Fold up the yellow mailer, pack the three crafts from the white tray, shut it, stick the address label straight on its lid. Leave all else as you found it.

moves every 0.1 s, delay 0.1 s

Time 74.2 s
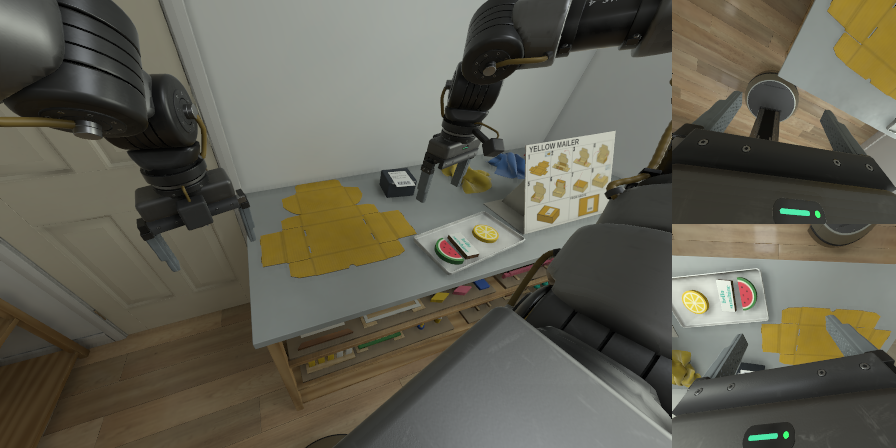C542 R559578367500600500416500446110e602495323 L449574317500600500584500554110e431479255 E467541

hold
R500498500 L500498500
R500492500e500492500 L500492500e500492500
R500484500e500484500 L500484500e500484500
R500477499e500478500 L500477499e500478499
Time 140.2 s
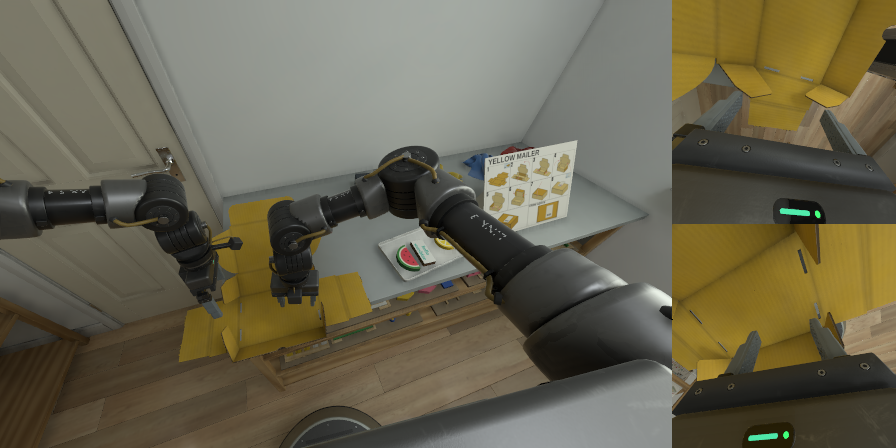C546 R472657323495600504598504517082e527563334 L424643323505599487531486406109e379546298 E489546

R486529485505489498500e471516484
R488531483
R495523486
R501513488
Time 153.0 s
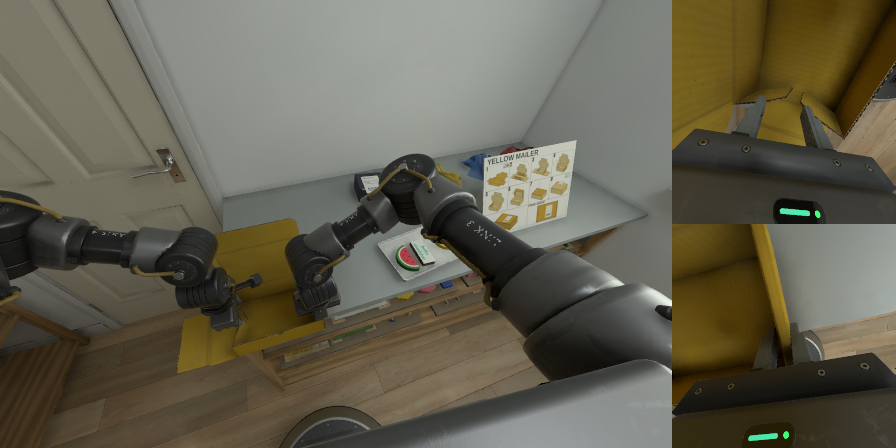C546 R486666325494598521595500530016e535567337 L433656318495598520529521407049e383559302 E489546

R500500501500500498493
R498500501500500499495
R498500500500500500495
hold
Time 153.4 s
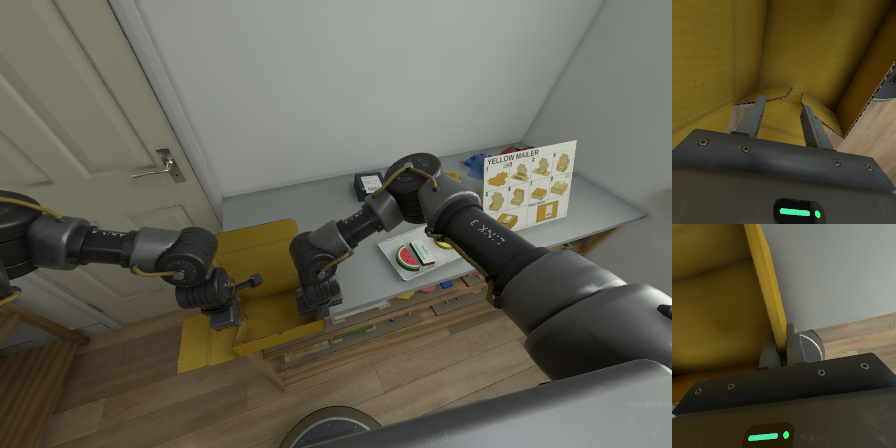C546 R487666325494598520595500530009e536567338 L433656318495598520529521407049e383559302 E489546

R498500500
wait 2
R498503500
R498506500
R498508500
R498511500
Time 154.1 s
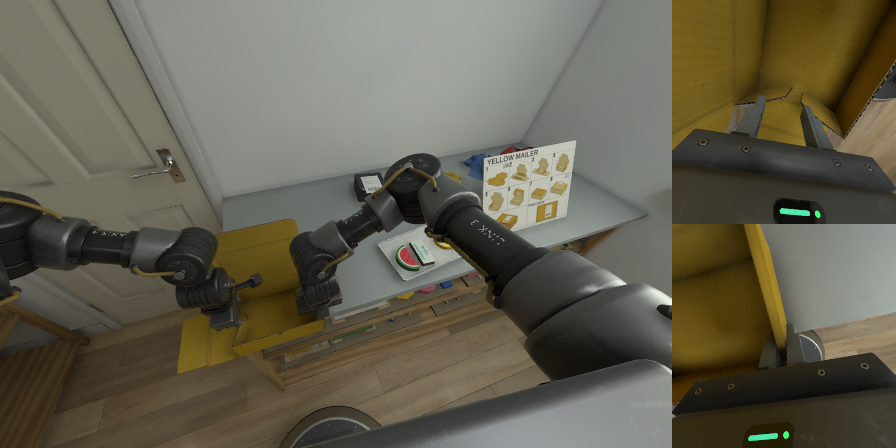C546 R487666326494598520595500530008e536567338 L433656318494598520529521407049e383559302 E489546

R498514500
R498517500
R498519500
R498521500499500500500
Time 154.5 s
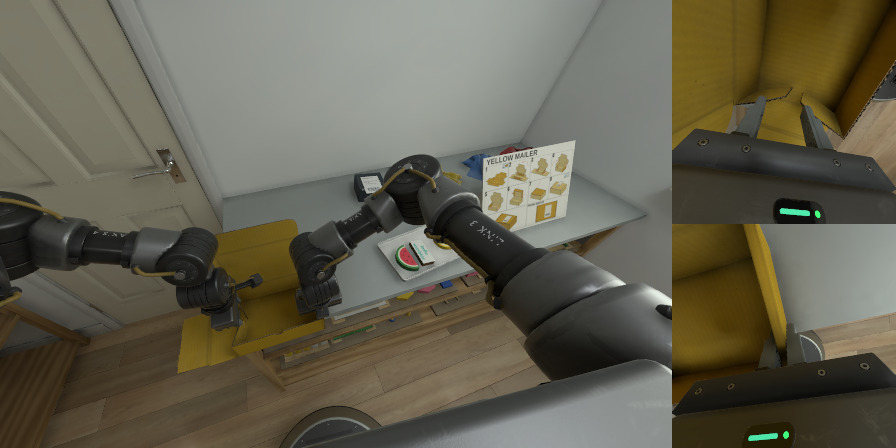C546 R486667326494598521595500530009e536568338 L433657319494598520529521407049e383559303 E489546

R498520500
L497509499
R499508501
R499501500
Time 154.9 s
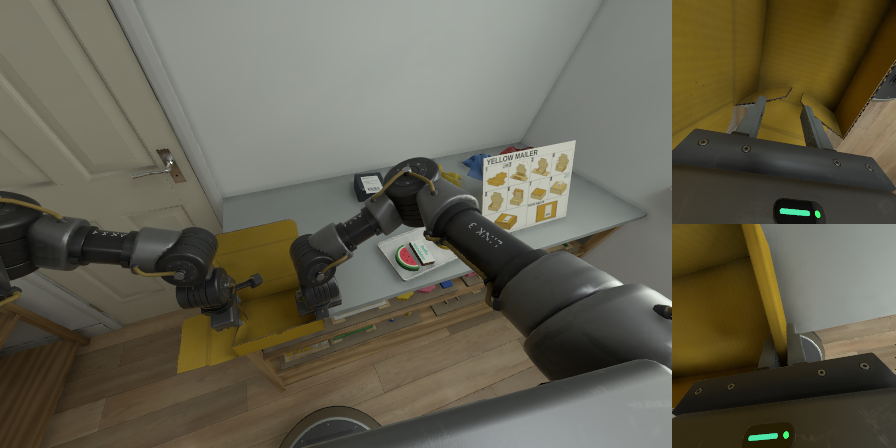C546 R486668326494598521595499530009e535569338 L433656318495598520529521407049e383559302 E489546

R499500500
hold
hold
hold
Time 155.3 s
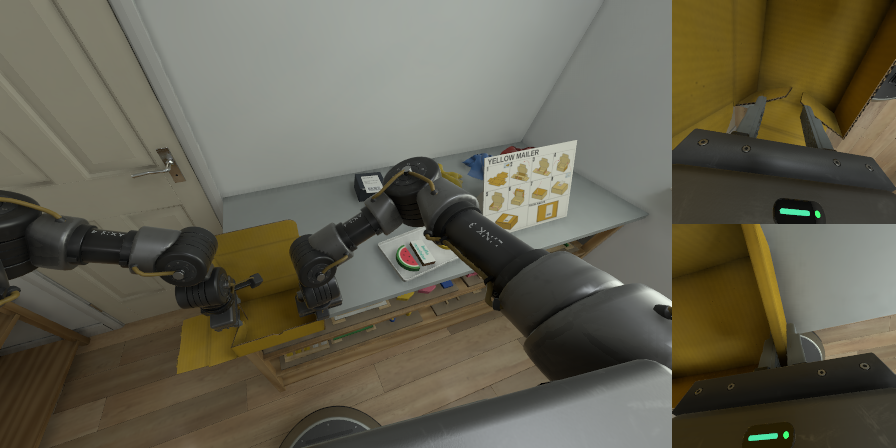C546 R487668325494598521595499530009e536569337 L433656318495598519529520406049e383559302 E489546

hold
R499499500
hold
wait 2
L495496498e498492501
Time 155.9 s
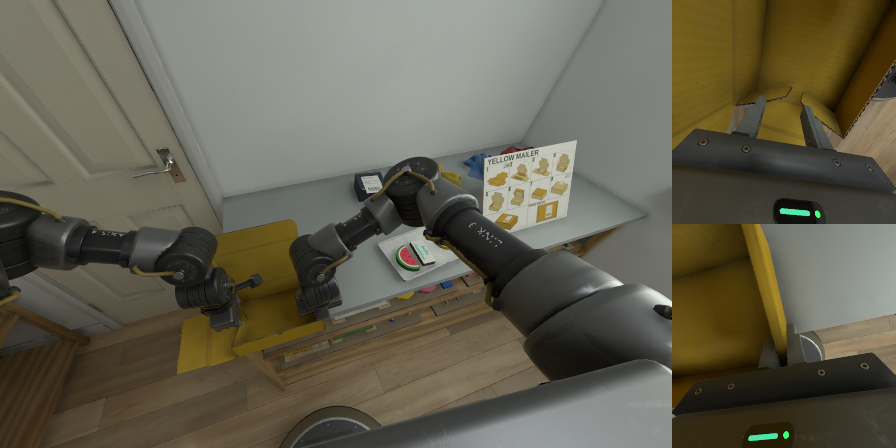C546 R487668325494598521595499530009e536569337 L433656318495598519529520406049e383559302 E489546

R499500500 L490484496499500500491
L480483491494499498500
L471492485488499496482
L470508483486499496500
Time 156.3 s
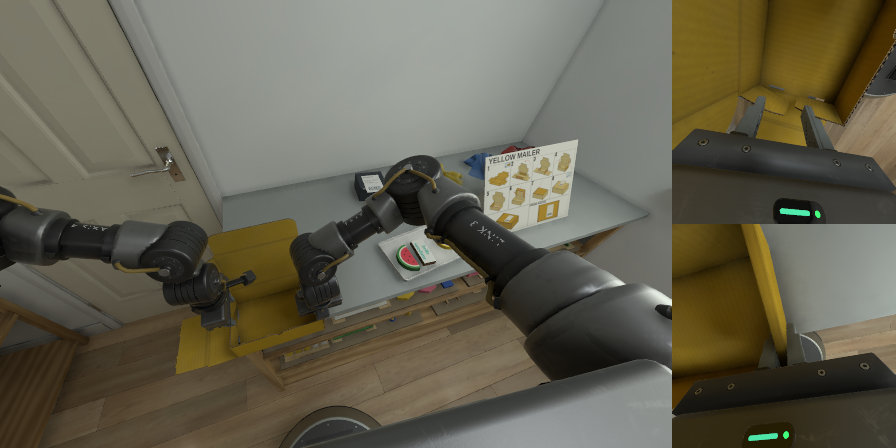C546 R487667325494598520595500530009e537568337 L430651315496599516529517406047e380553299 E489546

L476520487489499497500
L487532493493499498500
L498536499e504523501
L510525503
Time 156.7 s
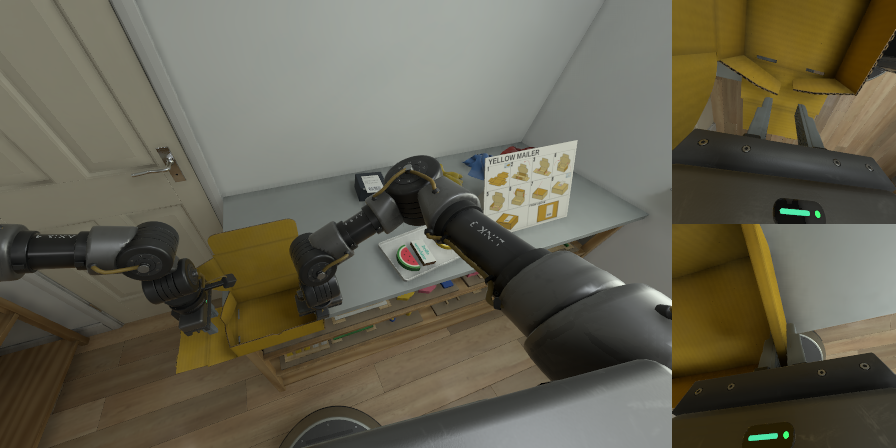C546 R487667325494598520595500530009e537568337 L420660310501600500531500405033e372560292 E489546

L519510506
L524501507
L524499507500500500513
L523500507
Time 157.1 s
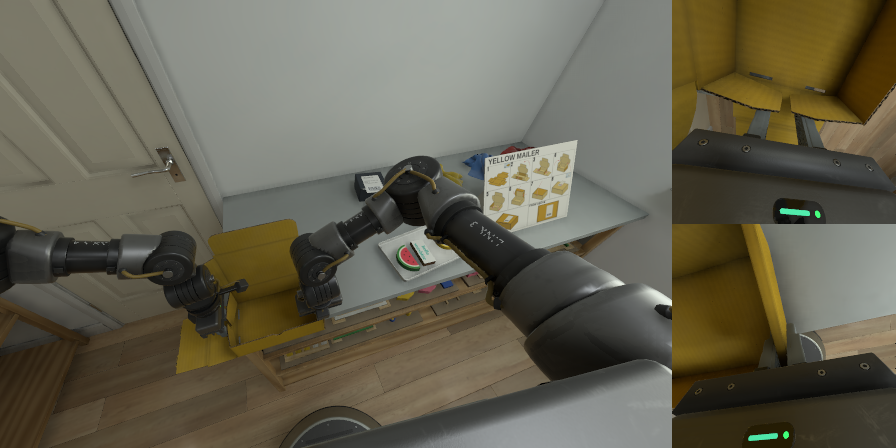C546 R487667325494598520595500530009e537568337 L427665312501600500531500405033e379563297 E489546

L522500507500500500534
L520500506
L517500505501500500529
L513500504
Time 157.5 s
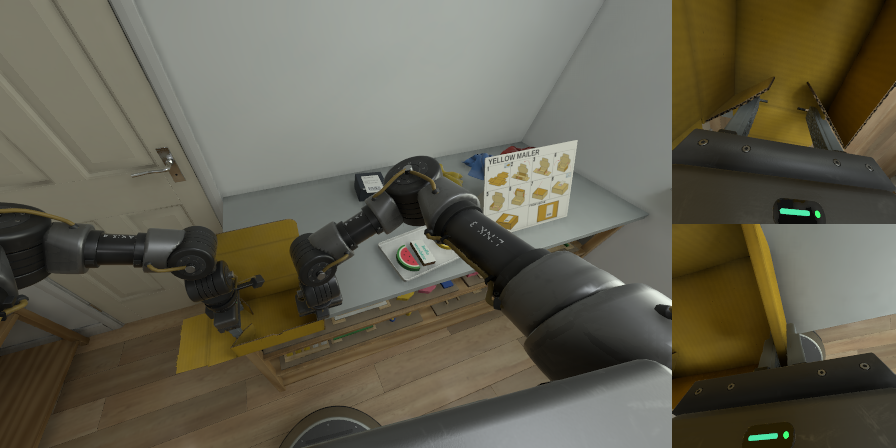C546 R487667325494598520595500530009e537568337 L435665315500600500531500405073e386564302 E489546

L509500503500500500529
L507500503
L506500502
hold
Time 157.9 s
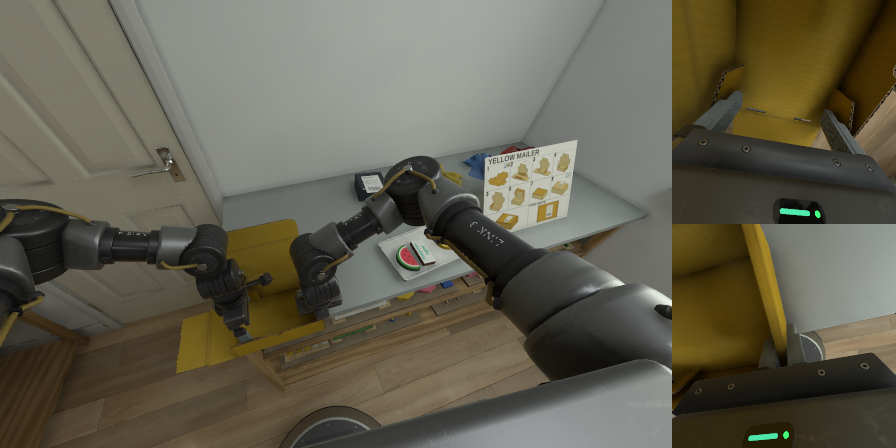C546 R487667325494598520595500530009e537568337 L439665316500600500531500405109e389564303 E489546

L501499500500500500480
L498493499
L495487498500500500490
L493483498500500500490
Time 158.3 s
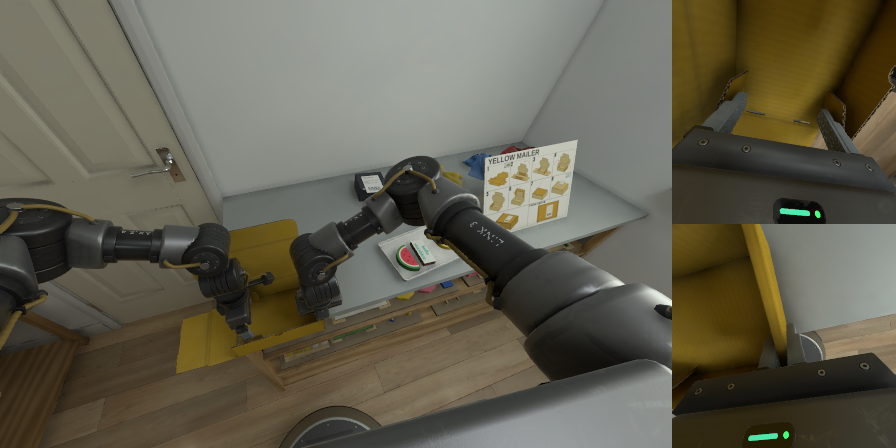C546 R487667325494598520595500530009e537568337 L439663316500600500531500405089e388562303 E489546

L492483496500500500460e493485497
L489478493e487480494
L486474490500500500490e484479491
L483471488500500500460e481477489
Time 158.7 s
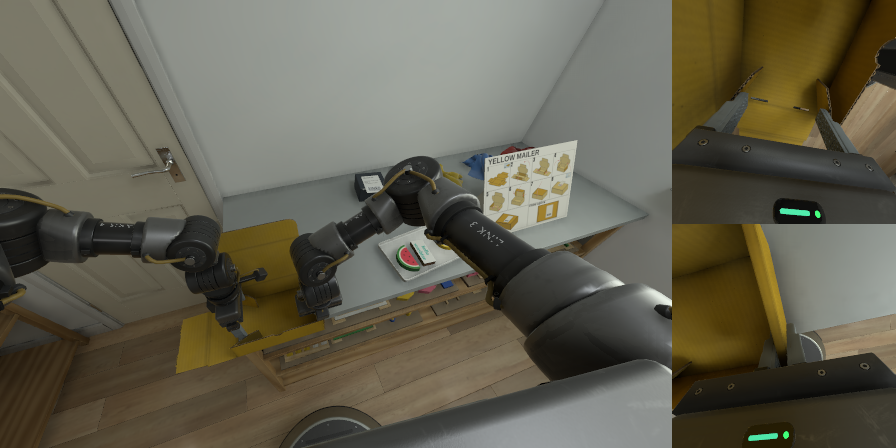C546 R487667325494598520595500530009e537568337 L435655314500600500531500405095e382555301 E489546

L483474486501502500460
L485487483504510501460
L488500483509519502461
L489508482511524502500
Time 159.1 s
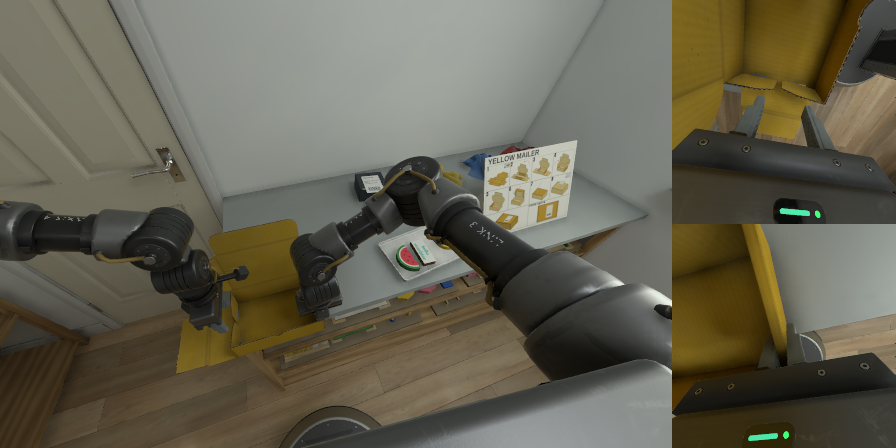C546 R487667325494598520595500530009e537568337 L429647308500600505522505403038e375551296 E489546

L489509482512525502486
L489510480512525502500
L489510481512524502497
L490510481512524502500
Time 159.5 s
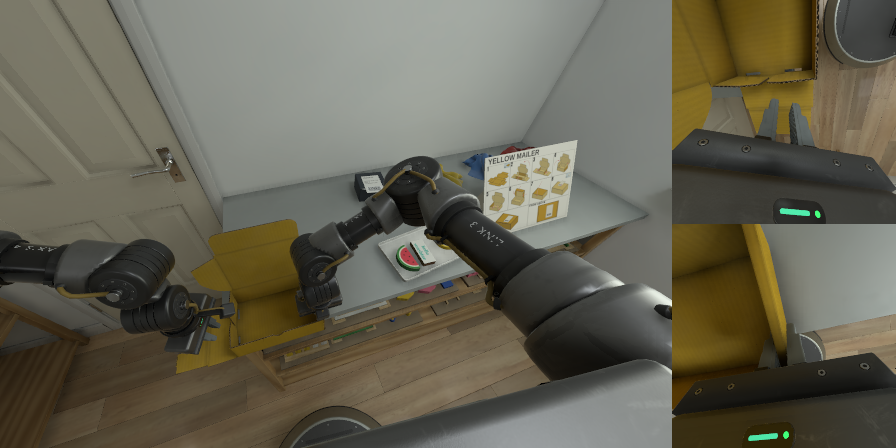C546 R487667325494598520595500530009e537568337 L425651301502598521487521403013e367558287 E489546

L490510481512525501497
L490509482512524501500
L490508482512523501500
L491508483511522501500
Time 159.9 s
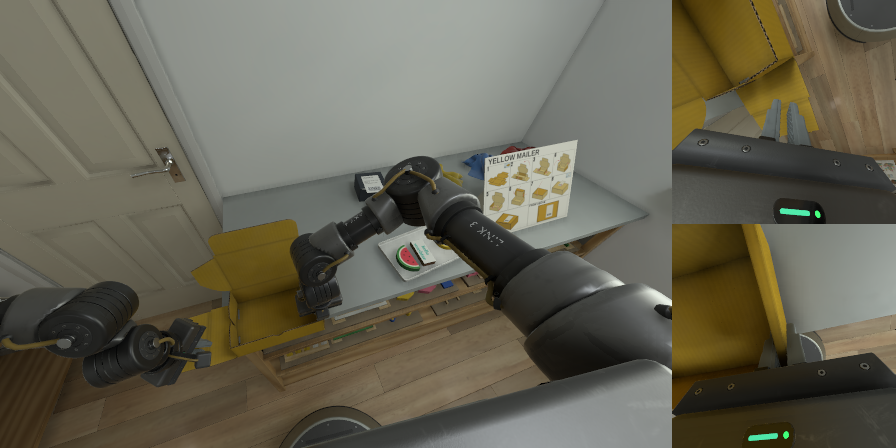C546 R487667325494598520595500530009e537568337 L421655293509593535456536418011e352570264 E489546

L491507484511521501500
L490507485511522502496
L489507485512523502500
L489509485513524501495
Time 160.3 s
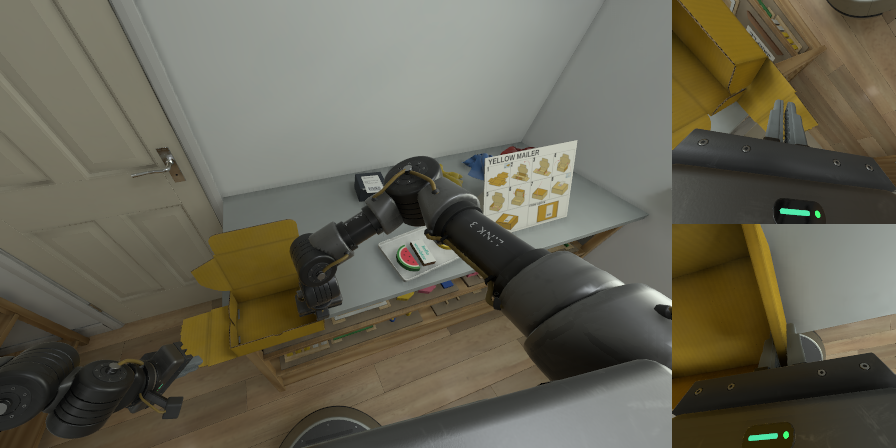C546 R487667325494598520595500530009e537568337 L417658287519588544433544441003e344575233 E489546

L489510486514524500500
L487517487513521497500
L482531488512512488500
L479543491509504483500
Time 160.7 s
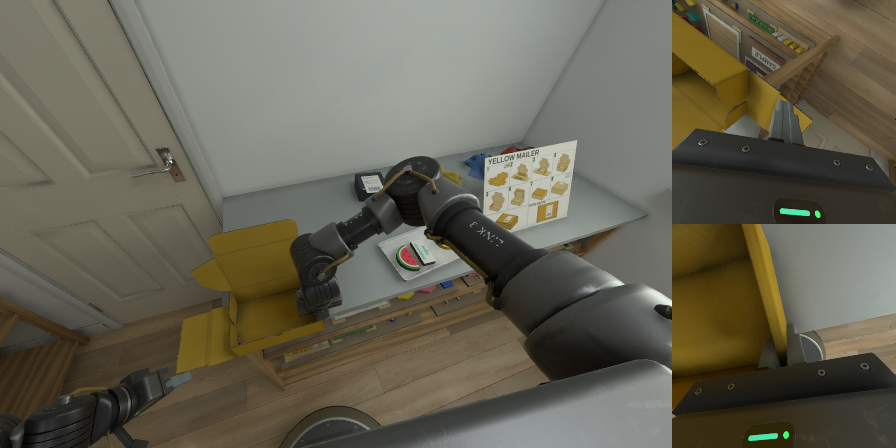C546 R487667325494598520595500530009e537568337 L412664281534580550420553471000e342572218 E489546

L481550500506501486500e507527510
L488545510503500492500
L493526517
L496508517
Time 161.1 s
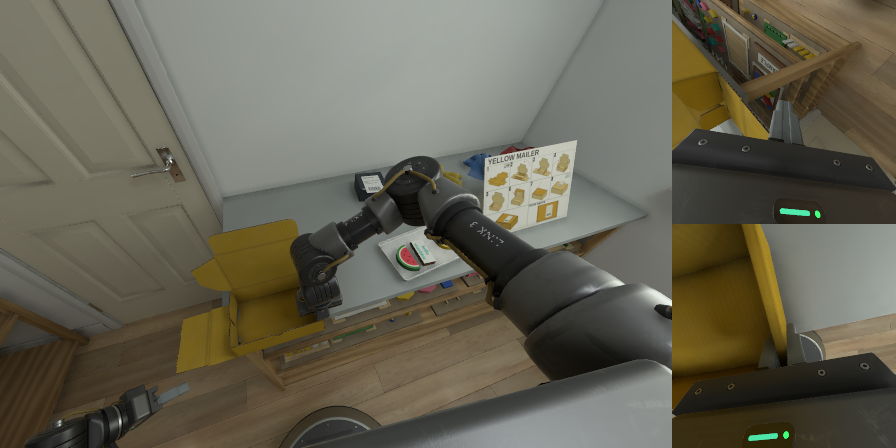C546 R487667325494598520595500530009e537568337 L405682281548569555430567477000e345582223 E489546

L496500517
L497499513
L498499508
hold
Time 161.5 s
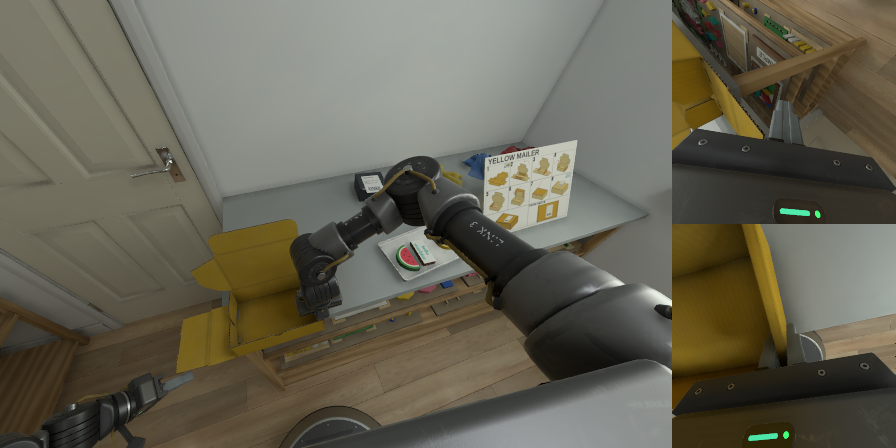C546 R487667325494598520595500530009e537568337 L403683287547569555430567477000e345582225 E489546

hold
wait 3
L500500499
hold
hold
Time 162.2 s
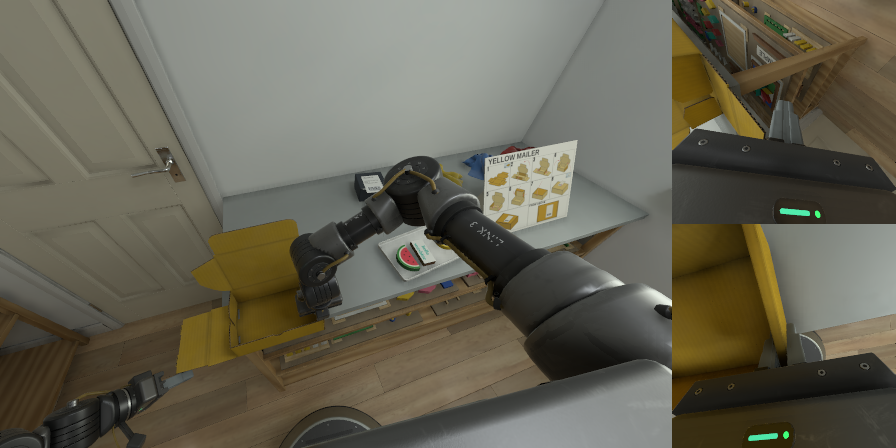C546 R487667325494598520595500530009e537568337 L403683288547569555430567477000e345582225 E489546

L500500499
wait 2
R500502500 L500485501500501500500
R500504500 L500471502499502499510
L501463503499502499507
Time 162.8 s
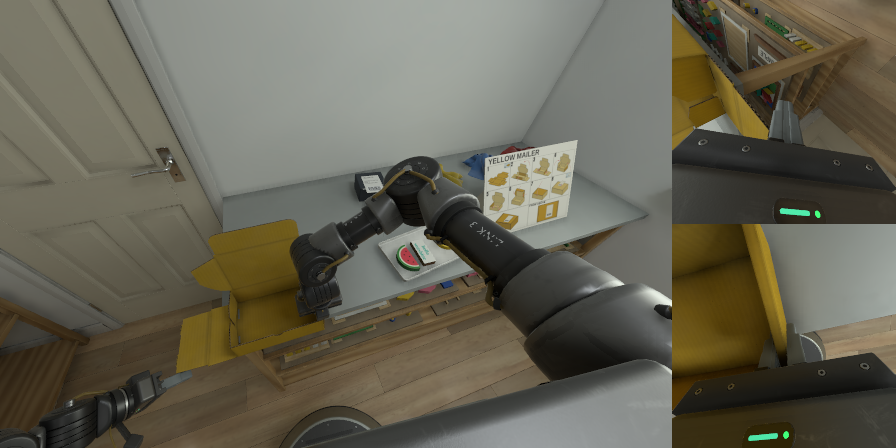C546 R487668325494598521596500529009e537569337 L403677288548569554429567477000e344578223 E489546

L504464505499501499508
L508465507499501500500
L513467509498502500505
L517469512
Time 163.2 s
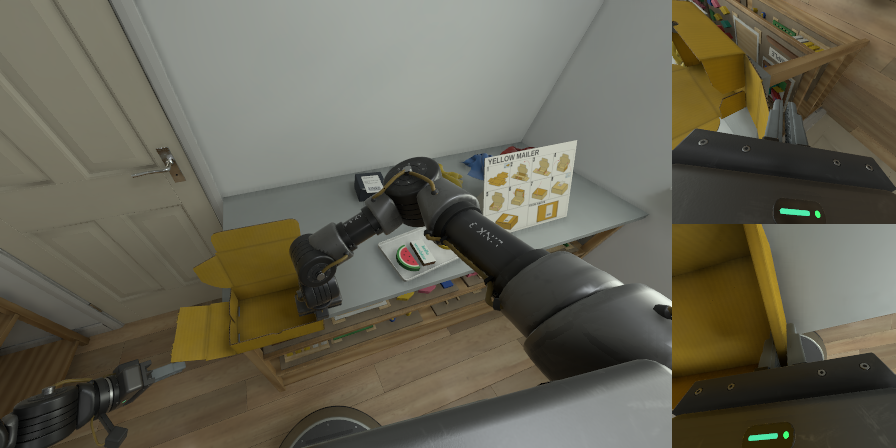C546 R487668325494598521596500528009e537569337 L406663290549570552429567477007e342570220 E489546

L521471514498501499503
L523473516499501499500
L524476517499502499500
L527478518498502499500
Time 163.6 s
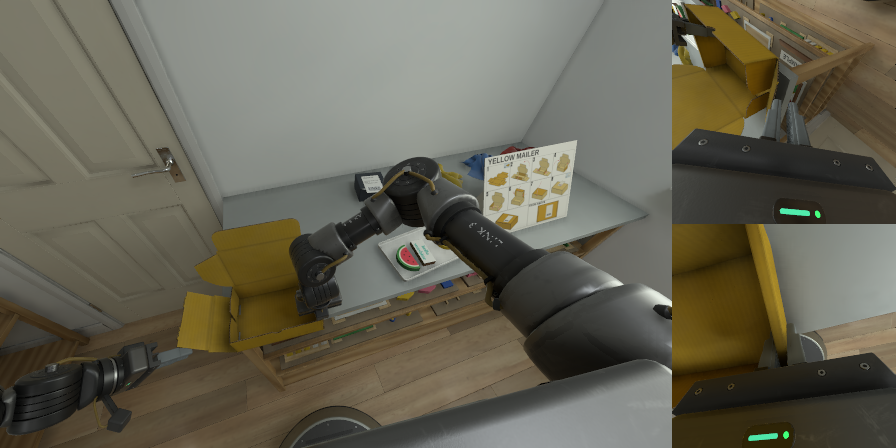C546 R487668326495598521596500527009e536569337 L413653294550571550429567477009e342569222 E489546

L529480520498502499504e502503528
L529484521
L528488521499501498514
L520496515498501499500
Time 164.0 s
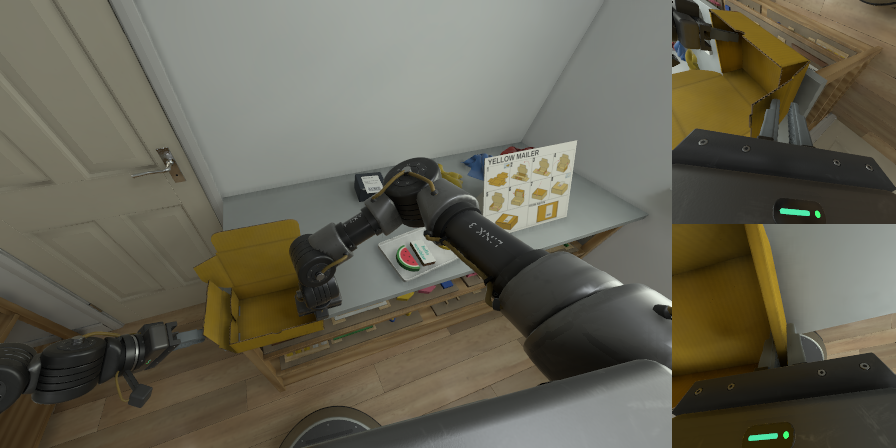C546 R487668325494598520596500529009e536569337 L425646302552571547429567477027e343571234 E489546

L509504508498501499515
L504509505499501499500
L503510504499501499515
L503510504499501500500
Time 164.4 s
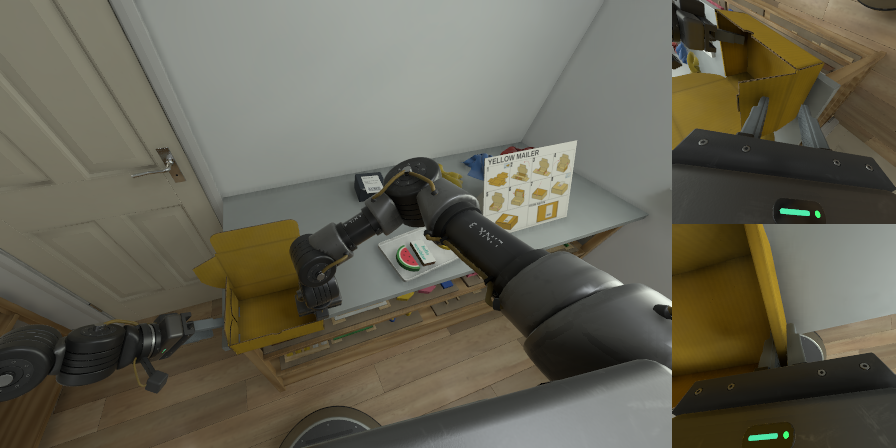C546 R487668325494598520596500529009e537569337 L428648305554571545430567477055e344574239 E489546

L503509504499501500509
L507510504498501502500
L510509505498500504504
L511509505497500507500
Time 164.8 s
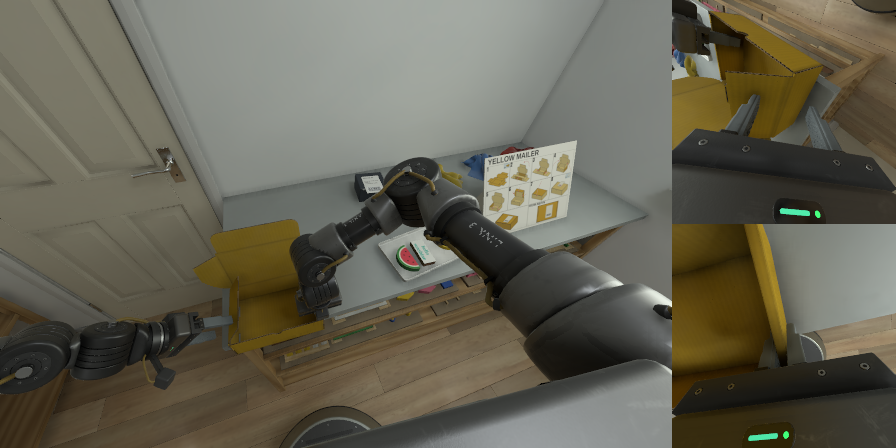C546 R487668325494598520596500529009e537569337 L430652306553573542428566477068e346576243 E489546

L511508505497500509495
L511509504496500511500
L510511503495499514486
L507513502494500519500e524498556
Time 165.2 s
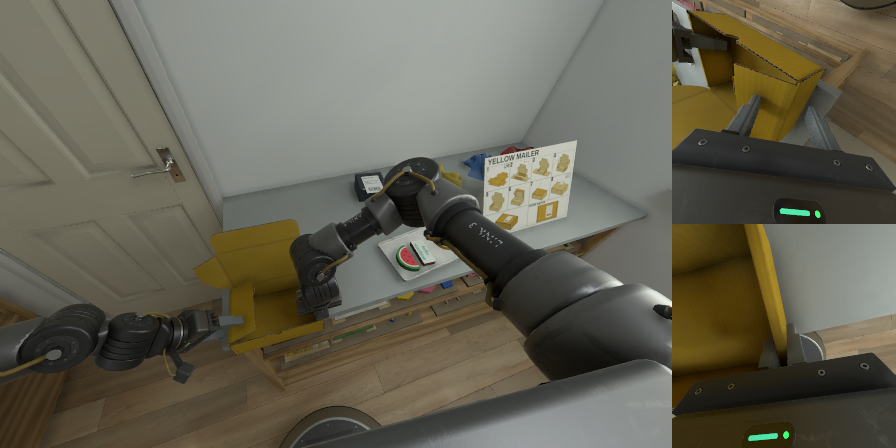C546 R487668325494598520596500529009e537569337 L434655308544581539421556474057e349578251 E489546

L504515501492500524492
L501515501491500527500
L499514501492500527495
L497513500492500526500e570485574
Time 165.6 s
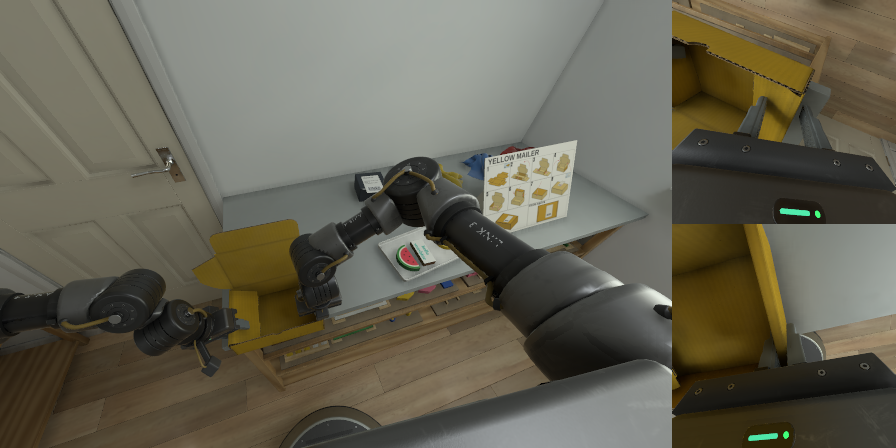C546 R487668325494598520596500529009e536569337 L435661308512595529407521470042e368575285 E489546

L496514500492500525500e575482566
L494514500493500523500e573482554
L494512500495500518482e557487536
L494507499497500507500e520492513
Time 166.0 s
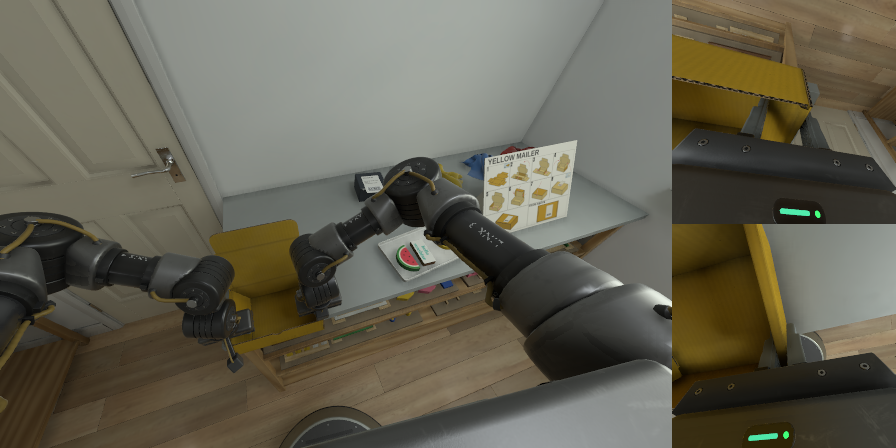C546 R486668325494598520596500529009e536569337 L434665308486597521405493469035e388570303 E489546

L495503499499500496490
L495501499500499492490
L495501499500500492490
L496500500499500496490
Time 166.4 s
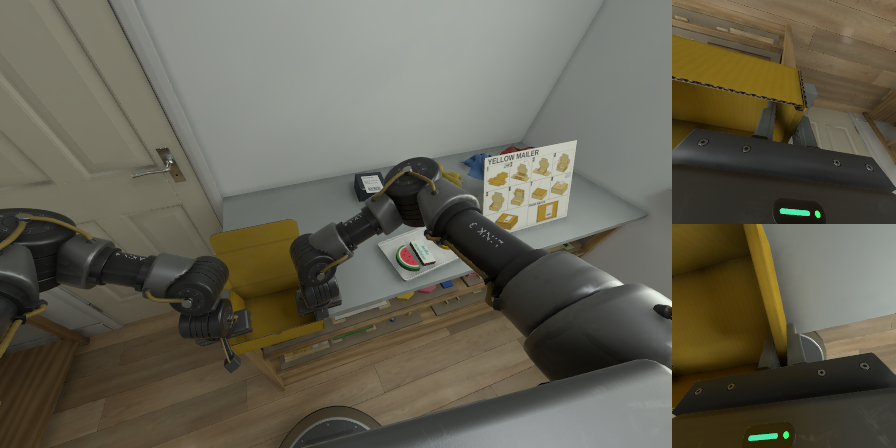C546 R487668325494598520596500529009e537569337 L433665307494598521405501469018e384568300 E489546

L497499500498500500491
L499499500499499502492
L500500501499499501494
L501500501500499500495
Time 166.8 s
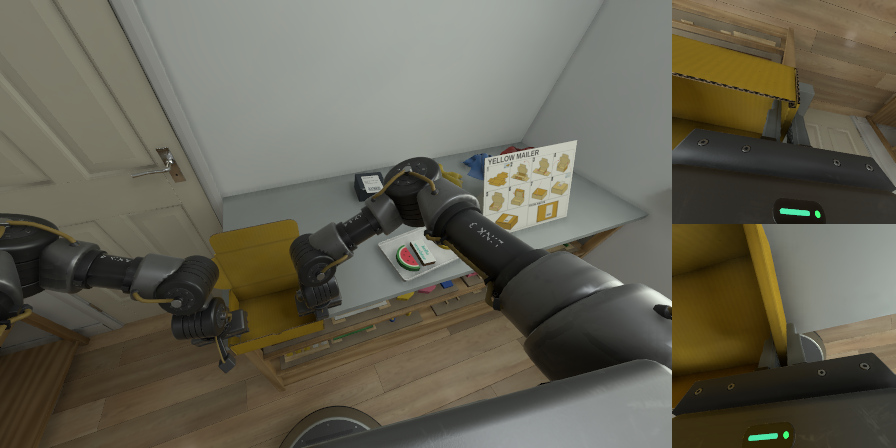C546 R487668325494598520596500529009e536569337 L432665307494598520405500469009e383568300 E489546

hold
L501500501500499500500
hold
hold
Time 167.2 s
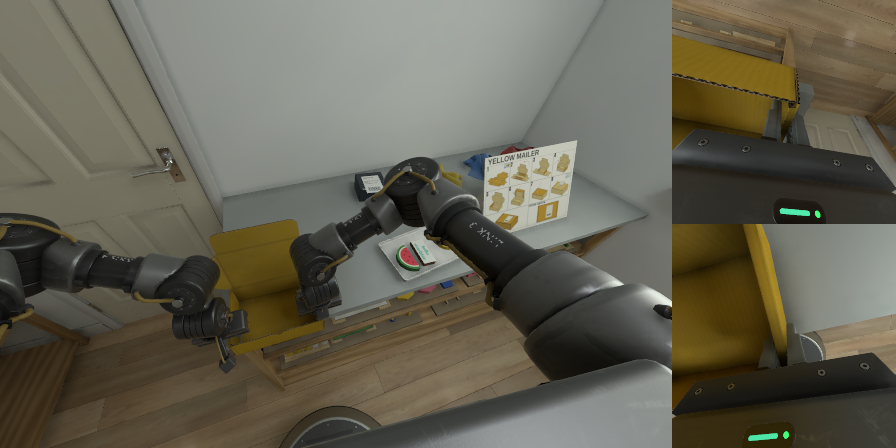C546 R487668325494598520596500529009e537569337 L432665307494598520405500470008e383568300 E489546

L500503502
L500505502
L500508502
L500511502
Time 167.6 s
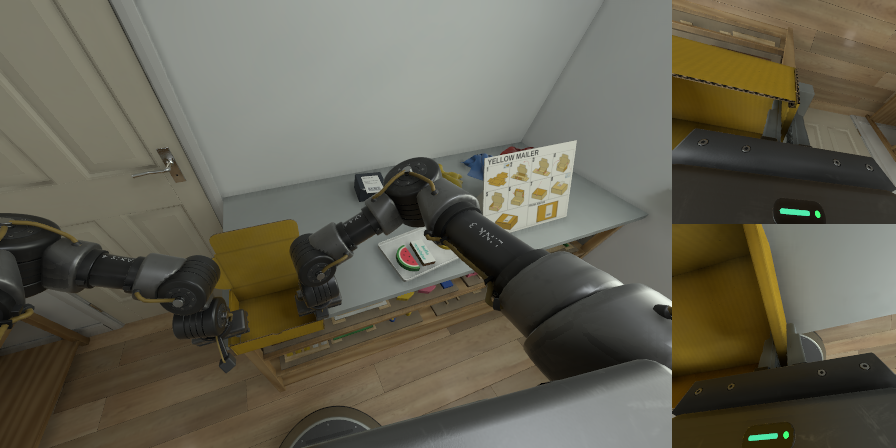C546 R487668326494598520596500529009e536569338 L432665307494598520405500470008e383568300 E489546

L500513502
L500516502
L500518502
L500519502
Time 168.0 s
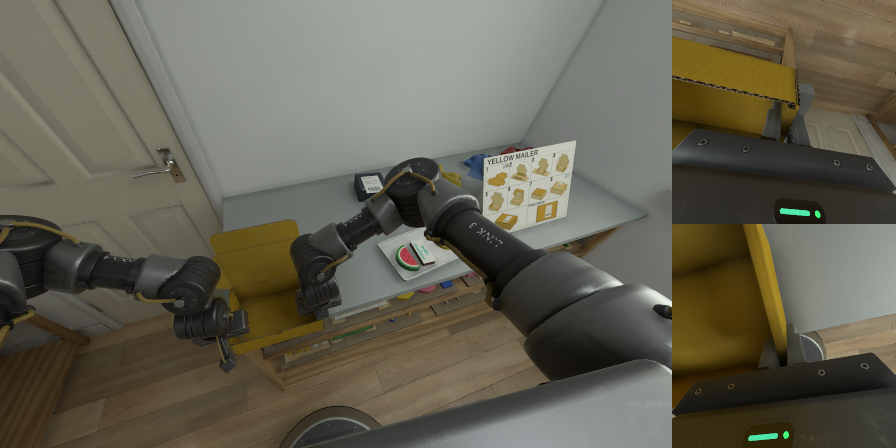C546 R486668326494598520596500529009e536569338 L432666308493598520405500470009e383569300 E489546

L500519501
L500516501
L500507501
L500500501
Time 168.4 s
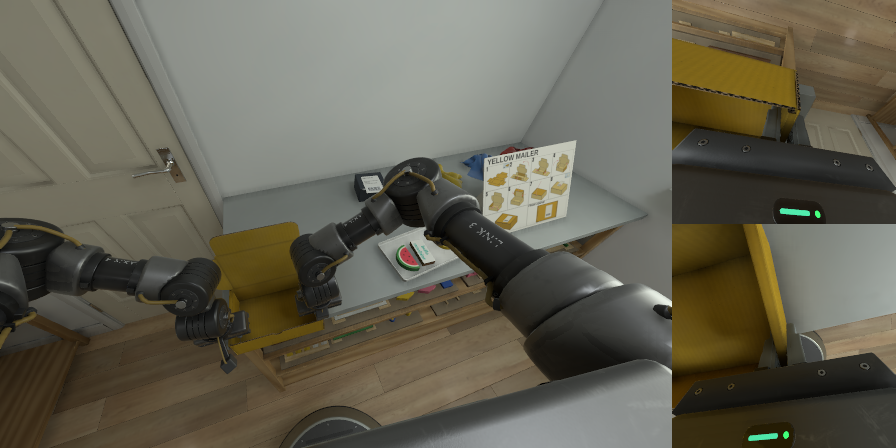C546 R487668326494598520596500529009e536569338 L432667308493598520404500470009e383570300 E489546

L500499501
hold
hold
hold
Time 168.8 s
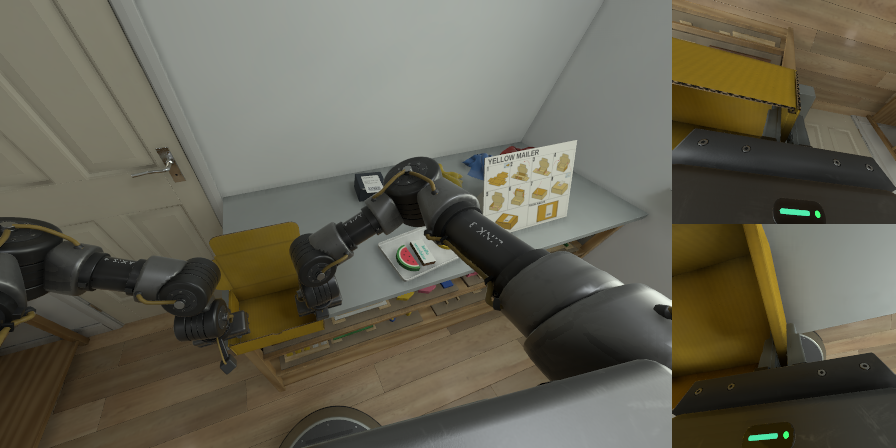C546 R487668325494598520596500529009e537569337 L432667307494598520405500470009e383569299 E489546

R500502500
R501502500 L501500502
R505501503 L505500505
R511501506 L511500509500499500500
R517501509500500500500 L516499513500500500500
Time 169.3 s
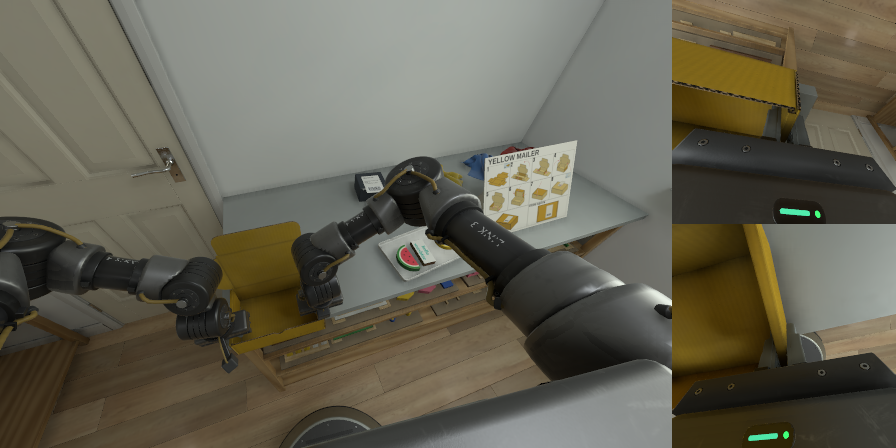C546 R489668326494598520596500529009e539569338 L434667308494598520405500470009e385569301 E489546

R520501510 L519499515
R521501511500501500500 L520499516500500500500
R521501512e520496504 L521500516500500499500
R523501514500501499500e523494505 L522500518500500499500
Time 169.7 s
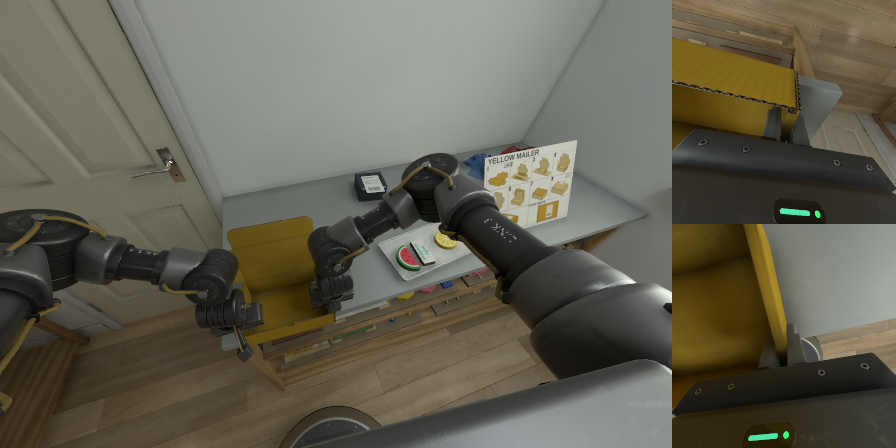C546 R497668331494598520596500527009e547567340 L442667314494598520404500472009e392570305 E489546

R525501515e525495504 L524500519500500500500
R526501515500501500500e527497503 L525499520500500500500
R527501515500501500500e527497502 L526499520500500500500
R527501515500501500500 L526500520500500500500
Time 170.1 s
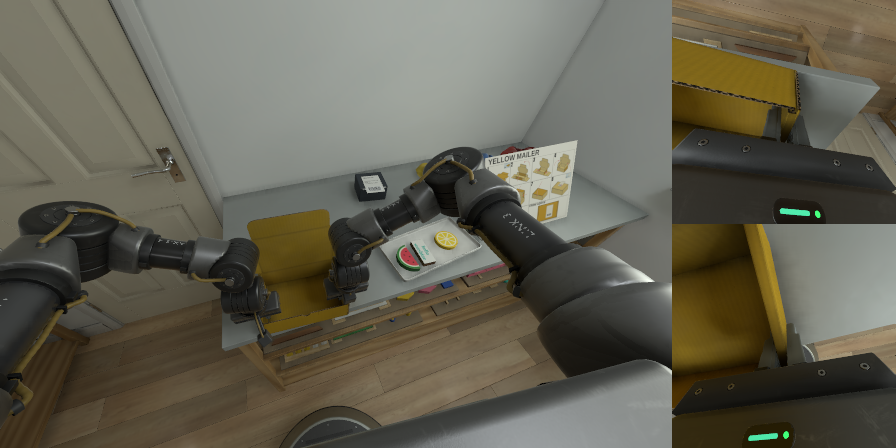C546 R505667337495598520597500526009e556566341 L450667321494598520403500474009e400569308 E489546

R526501515500501500500 L525500520500500499500
R525501515500501500500 L524500519500500499500e524499507
R525501514500501499500 L524500519500500500500e525496508
R524501514500501499500 L524500518500500500500
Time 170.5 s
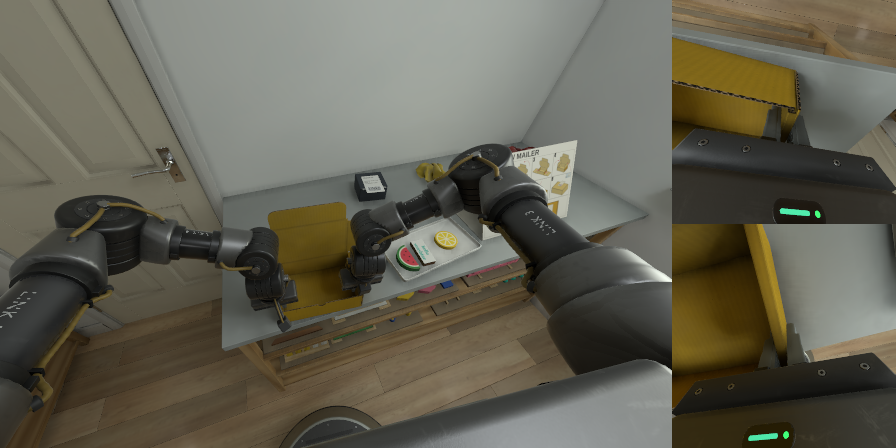C546 R517668344495598521597500523009e570564341 L462667330495598520403500477009e412569312 E489546

R523501513500501500500 L523500518500500500500
R521501512 L521499516500500499500
R519501511500501500500 L519500515
R516501509 L516500513500499499500
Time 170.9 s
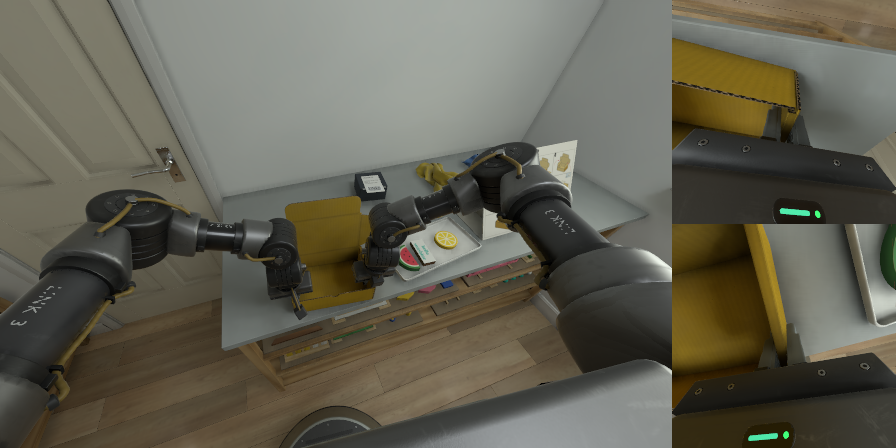C546 R525667349495598521598500521009e577563340 L469667335495598520402500479009e419569314 E489546

R514501508 L513500511500499500500
R508501504 L508500507500499500500
hold
hold
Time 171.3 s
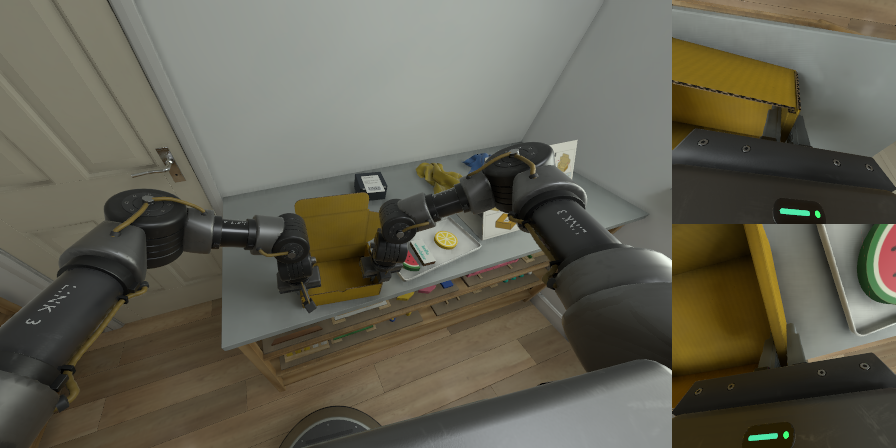C546 R530667352496598521598500520009e582563339 L474667339496598520402500480009e425569314 E489546

L499500500
hold
R500500500500500500500
hold
hold
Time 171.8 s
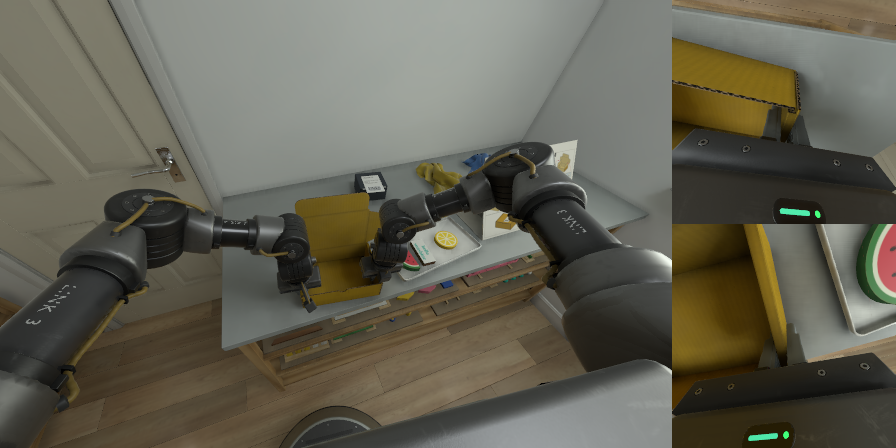C546 R530667352496598521598500520009e582563339 L474667339496598520402500479009e425569314 E489546

hold
R500500499500500500515 L499500500500499500515
hold
hold
hold
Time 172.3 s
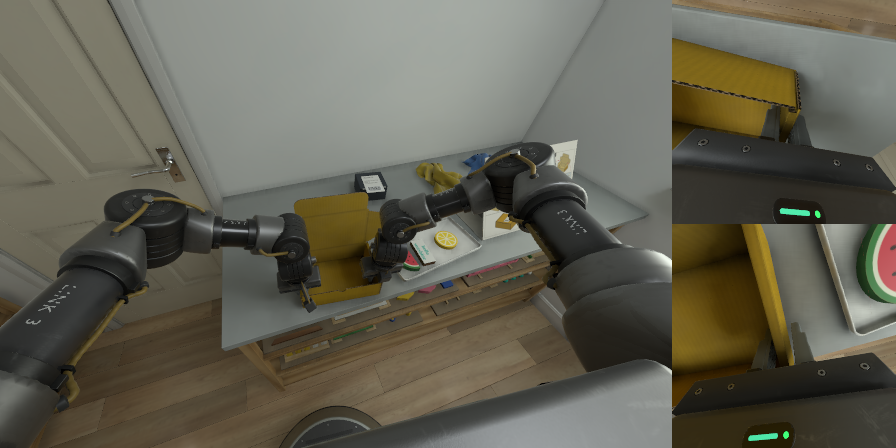C546 R530667352496598521598500520024e582563339 L474667339496598520402500479024e425569314 E489546

R499499500 L500499499500499499500
R499483500500499500500 L499486497498494492500
R499460500 L498467493494488483500
R503444500 L494455493492484477500
